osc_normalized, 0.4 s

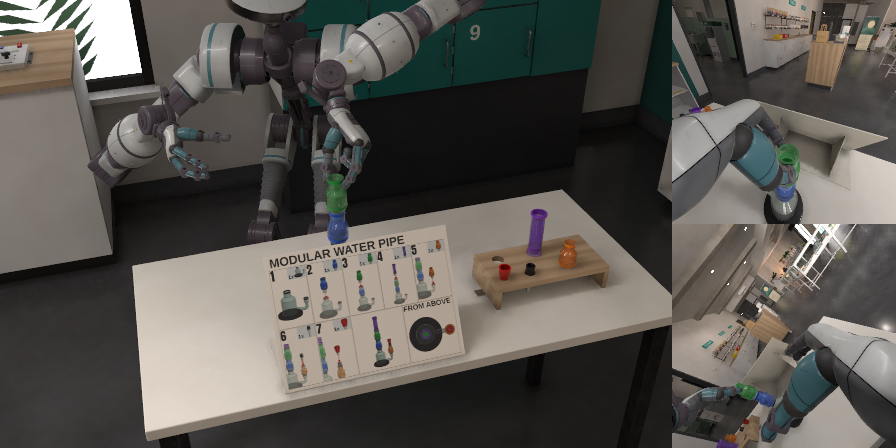R 674 -65 1070, 14 98 -11, 98 -16 -14, 119, tips 21 -14 152, 30 130 154, 6 130 155. L 789 275 1075, 48 -24 -84, -46 -89 -1, 18, tips 22 -31 153, 23 -83 155, 9 -56 78. Base. Camera 2367 525 1979, -83 -14 -54, -14 99 -4

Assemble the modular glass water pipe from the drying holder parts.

[0.000, 0.000, 0.000, 0.000, 0.000, 0.000, -1.00, 0.000, 0.000, 0.000, 0.000, 0.000, 0.000, 0.000, 0.000, 0.000, -0.001, 0.000, -0.033, 0.000, 0.000, 0.000, 0.95, -0.010, 0.019, 0.007, -0.006, -0.023, 0.008, 0.000, 0.000, 0.000, 0.000, 0.000, 0.000]
